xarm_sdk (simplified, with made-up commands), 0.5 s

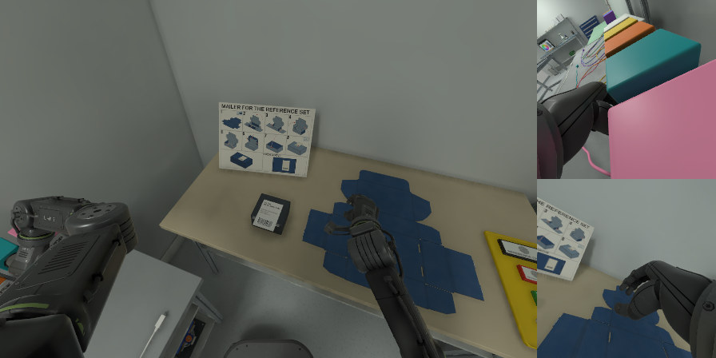R 466 -231 1015, 52 2 -85, 76 -48 45, 21, tips 13 22 104, 20 56 106, 5 57 105, -8 34 56, -18 33 50. L 333 650 905, 4 23 -97, 98 -20 0, 10, tips 9 -30 103, 20 -52 107, 6 -54 106, -9 -36 47, -18 -35 43. Base. Head 0 48. Camera 132 1 1514, 67 0 -74, 0 -100 0
right.set_servo_cartesian([466.5, -230.9, 1014.9, 152.2, -15.2, 65.7])
right.set_gripper_position(226)
right.move_thumb(12.7, 22.5, 104.1)
right.move_index(19.6, 56.4, 105.7)
right.move_middle(5.0, 56.7, 105.2)
right.move_ring(-8.4, 34.2, 55.5)
right.move_little(-18.1, 33.3, 49.8)
left.set_servo_cartesian([332.9, 650.3, 905.4, -179.7, -13.6, 78.5])
left.set_gripper_position(108)
left.move_thumb(8.7, -30.0, 103.4)
left.move_index(20.3, -51.8, 106.6)
left.move_middle(5.9, -53.8, 105.7)
left.move_ring(-8.7, -36.0, 47.2)
left.move_little(-18.5, -35.4, 42.9)
base.move(0.0, 0.0, 0.0)
head.move(0.0, 48.0)

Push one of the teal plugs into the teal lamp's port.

right.set_servo_cartesian([465.5, -230.9, 1015.3, 152.2, -15.3, 65.7])
right.move_thumb(12.7, 21.7, 104.7)
right.move_index(19.6, 56.7, 105.8)
right.move_middle(4.9, 56.9, 105.3)
right.move_little(-17.5, 33.4, 49.1)
left.set_servo_cartesian([326.2, 631.8, 927.0, -180.0, -13.8, 77.7])
left.set_gripper_position(253)
left.move_thumb(11.3, -21.8, 104.0)
left.move_index(20.2, -57.8, 105.5)
left.move_middle(5.5, -59.3, 105.1)
left.move_ring(-8.7, -34.5, 51.8)
left.move_little(-18.0, -33.7, 46.5)
base.move(0.1, 0.1, 0.0)
